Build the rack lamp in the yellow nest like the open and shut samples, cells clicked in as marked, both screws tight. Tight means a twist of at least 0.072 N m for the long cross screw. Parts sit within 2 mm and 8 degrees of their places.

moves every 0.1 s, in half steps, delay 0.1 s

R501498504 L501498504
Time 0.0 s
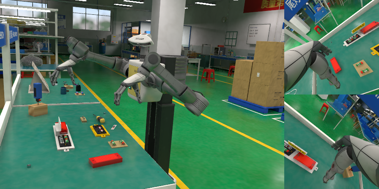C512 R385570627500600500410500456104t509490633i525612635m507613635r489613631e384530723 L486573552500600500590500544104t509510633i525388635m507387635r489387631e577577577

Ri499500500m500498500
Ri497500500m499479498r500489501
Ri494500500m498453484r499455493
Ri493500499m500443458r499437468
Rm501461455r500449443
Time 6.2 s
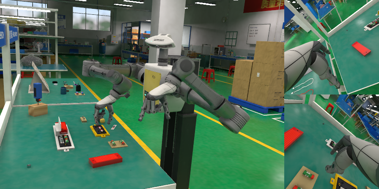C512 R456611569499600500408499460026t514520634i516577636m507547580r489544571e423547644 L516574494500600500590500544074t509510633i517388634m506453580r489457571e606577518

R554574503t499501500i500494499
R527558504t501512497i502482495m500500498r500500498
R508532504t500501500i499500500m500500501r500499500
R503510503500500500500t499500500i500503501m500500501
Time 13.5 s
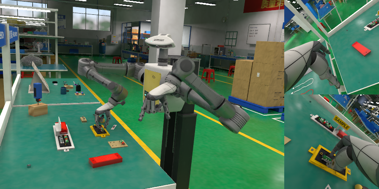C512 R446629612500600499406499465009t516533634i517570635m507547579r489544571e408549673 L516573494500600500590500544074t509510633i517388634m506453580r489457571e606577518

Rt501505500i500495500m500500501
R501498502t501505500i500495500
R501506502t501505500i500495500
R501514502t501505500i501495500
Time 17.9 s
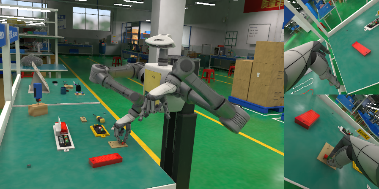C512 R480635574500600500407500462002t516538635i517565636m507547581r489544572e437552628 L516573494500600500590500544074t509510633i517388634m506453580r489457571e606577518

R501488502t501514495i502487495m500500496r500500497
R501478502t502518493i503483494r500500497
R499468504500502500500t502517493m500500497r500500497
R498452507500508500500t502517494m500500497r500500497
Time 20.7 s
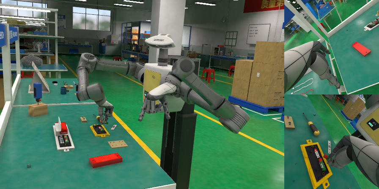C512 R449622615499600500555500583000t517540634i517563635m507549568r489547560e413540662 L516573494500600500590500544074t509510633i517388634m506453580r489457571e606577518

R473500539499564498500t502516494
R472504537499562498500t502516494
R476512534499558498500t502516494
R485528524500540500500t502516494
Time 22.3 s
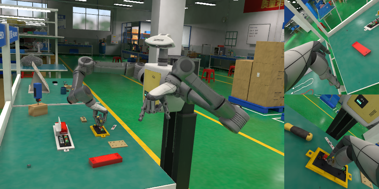C512 R441631624500600501593500537000t517540634i517562635m507549568r489546561e405548687 L516574493500600500590500544074t509510633i517388634m506453580r489457571e606577518

Rt500499500i500501500
hold
Rt500499500i499500500
Ri500500499
Rt500498499i500502499
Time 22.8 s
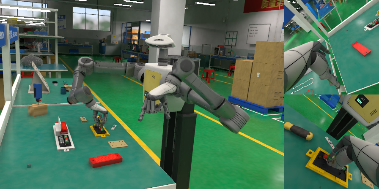C512 R441631624500600501593500537003t516538634i517565636m507549568r489546561e405549686 L516574494500600500590500544074t509510633i517388634m506453580r489457571e606577518

Rt499493499i499506499m500499503r500499503
Rt499492500i499506500m500500504r500499505
Rt499496501i499503501m500499507r500498507
R501498504i500500501m499500505r500499506
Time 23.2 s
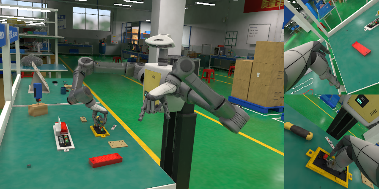C512 R441632624500600501593500537011t516532634i516570635m507548571r489545564e405549686 L516574493500600500590500544074t509510633i517388634m506453580r489457571e606577518

R501488504t500501500m499501504r500499504
R501478504t500503500i500498500m500499505r500499503
R501478502t501506500i500495500
R501484502497500499500i500494500m500499503r500500501
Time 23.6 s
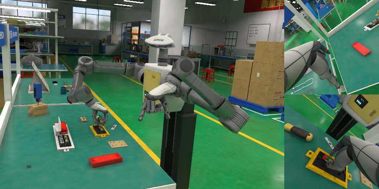C512 R441630624499600501593500537011t515532634i517570636m507548578r489543570e405548687 L516573494500600500590500544074t509510633i517388634m506453580r489457571e606577518

Rt501505500i501494500
Rt501505500i501494500
R501506502t501505500i501494500
R501514502t501505500i501494500
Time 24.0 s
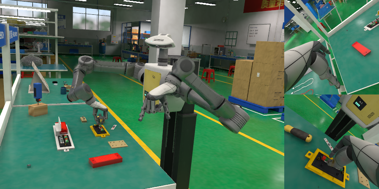C512 R441628624500600500593500537000t517539635i517563636m507547580r489543571e405547688 L516573494500600500590500544074t509510633i517388634m506453580r489457571e606577518

R501518502t501505500i501494500
R501518502t500501499i500497499
R501522502t500506497i501491496m500500499r500500499
R501526502t501507497m500500497r500500498
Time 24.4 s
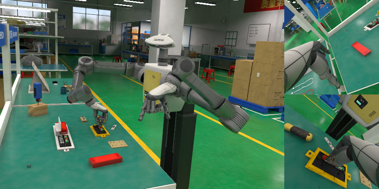C512 R441630624500600500593500537000t517543635i518558636m507547580r489543571e405548687 L516573494500600500590500544074t509510633i517388634m506453580r489457571e606577518

R499522503t501509498i501495498r500500497
Rt501508498i501495498m500500498
hold
hold
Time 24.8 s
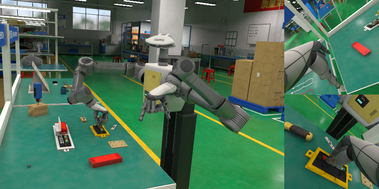C512 R442632624500600500593500537000t517542634i518555635m507547577r489543568e405549687 L516574494500600500590500544074t509510633i517388634m506453580r489457571e606577518

R496506501 L470508504t501495501i500503501
R496496501 L438520504t501491501i499507501
R498480501 L409530506500502500500t502489501i500509501
R501464504t501509498i501494498m500500499 L393536507t502490500i500510500
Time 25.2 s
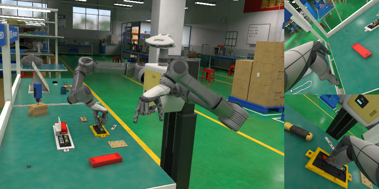C512 R441631624500600500593500537000t517542634i518554635m507547577r489543568e405549687 L508577494501600500590499544063t510503634i516394636m506453580r489457571e604575517

R512452511500508500500t501508499i500497499m500500499 L384540508t501491500i500509500
R528452520500518500500m500500501 L383540510499502503500t502491500i500510500
R548468534500534500500t500503499i500502501r500500501e498474549 L389540509t502490500i500510500e430432469
R564488544500546500500t499494499i499510501m500500503r500500502e498484562 L396538506t502491500i500510500e421472468
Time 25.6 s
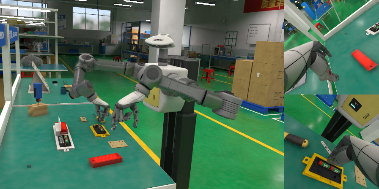C512 R445622626500600500596500529000t517542635i518554635m507547577r489543568e404544691 L484585495502600501591498542045t512491634i516407636m506453580r489457571e594560510

R572502549499552498500t498488499i498516501r500500503e499492570 L394538505t502491500i500510500e400534469
R574510549499554498500t498488500i498517501m500500502 L386540507499502504500t502491500i500511500e380576469
R557524537499542498500i499513499 L379542510t501492500i500511500
R531538523499522498500i500504499 L377542511499502503500t501493500i500506500
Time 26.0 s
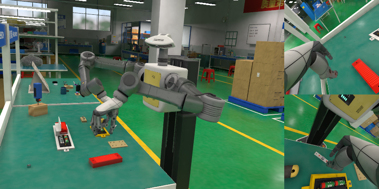C512 R459623636499600501600501493011t515531635i516570637m507547580r489543571e404540704 L462594495501600501591499542026t514479634i516420636m506453580r489457571e574563503

R512532511i500500499 L377542511497502503500t501494500i500505500
R504516505499502498500 L376544509t500495499i501509498m500500499r500500499
L379544510499502503500t500501500i500502500m501500500r500499500
L381542509t500499500i499500500m500500501
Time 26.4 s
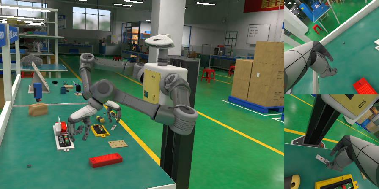C512 R462628637500600501599500487014t515529635i517571636m507547580r489543571e404543707 L436603496501600501591499541014t515472634i517429635m506453579r489457571e548577503

L381542509499502503500t501490498i501509498m500500499r500500499
L381542509t500501500i499500500m499500500r500501500
L381542509497502503500t500501500m500500501
L381542509t499504501i499494501m500500501r500500501
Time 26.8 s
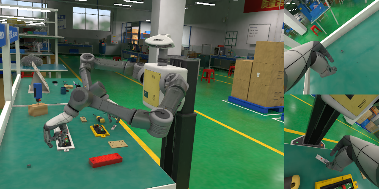C512 R462628637500600500599500487014t515529635i517571636m507547580r489543571e404543707 L412612497501600501592499539011t515470633i517431635m506453579r489457571e524583509

L383544510496502501500
L391548510i500499500
L422550508
L460552505
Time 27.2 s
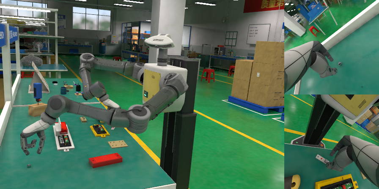C512 R461628637500600500599500487014t515529635i517571636m507547580r489543571e404543707 L389622498501600501592499538015t515472634i516428635m507453580r489457572e501584520

L488538502
L499518503
hold
hold
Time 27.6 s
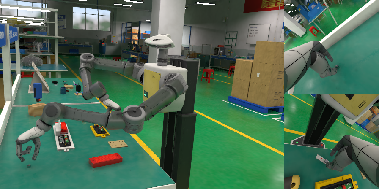C512 R462628637500600500599500487014t515529635i517571636m507547580r489543571e404543707 L385629498501600500592500538015t515472634i516428635m507453580r489457572e495587525

hold
hold
R503500501
L503496503
R503500501
L503496503
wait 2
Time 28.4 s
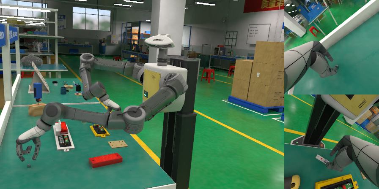C512 R462628637500600500599500487014t515529635i517571636m507547580r489543571e404543707 L385629499500600500592500538015t515472634i516428635m507453580r489457572e496587525

R502516499t501503500i500497500
R501532497498500501500t501507499i500495499
R502534499t501502500i500498500
R503526501t500504499i500497499
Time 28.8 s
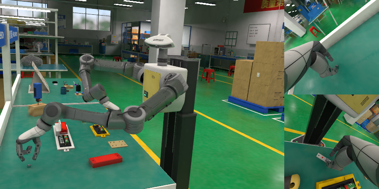C512 R462633637500600500599500487007t516534634i517568635m507547580r489543571e404546706 L385629499500600500592500538015t515472634i516428635m507453580r489457572e496587525

R503514501t501508498i501492498m500500498r500500498
R501506502t500503500i500498500m499500500r499500500
Rt500502501i500499501m500500501r500500501
Rt500501500i500499500m500500501r500500501
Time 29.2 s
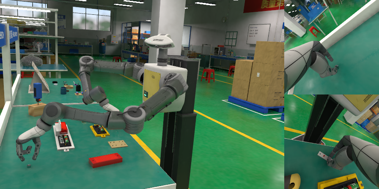C512 R462636637500600500599500487002t516538634i517565635m506547580r489543571e404548705 L385628499500600500592500538015t515472634i516428635m507453580r489457572e496587525

Rt501510497i502490497m500500497r500500497
Rt502517494i503483494
R503498501t501516495i502485495m500500496r500500497
R503494501t501516495m500500497r500500497
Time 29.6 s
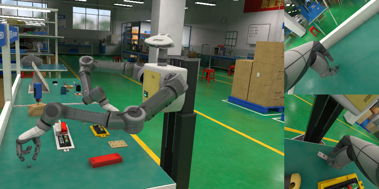C512 R462636637500600500599500487000t517540634i518562635m506547577r489543568e404548705 L385629499500600500592500538015t515472634i516428635m507453580r489457572e496587525

R503488501t501515495m500500497r500500497
R503478501t501515495m500500497r500500497
R501468502t501515495m500500497r500501497
R500450500500494500500t501515495m500500497r500501497
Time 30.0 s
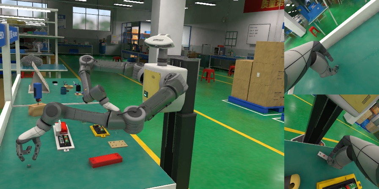C512 R462633637500600500599500487000t517540634i517563635m507547573r489543565e404547706 L385629499500600500592500538015t515472634i516428635m507453580r489457572e496587525

R499438498500484500500t501515495m500500497r500501497
R494450494500464500500t501515495m500500497r500501498
R488472489500446500500t501515494m500500497r500501498
R487490487502436499500t501515494m500501498r500502499
